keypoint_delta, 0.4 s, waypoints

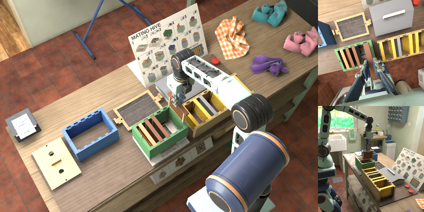R 104 1261 781, 0 100 0, 82 0 58, 17. Base. Camera 2403, 1 86 51, 100 -2 0

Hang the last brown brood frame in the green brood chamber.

R457534474512501508485501489
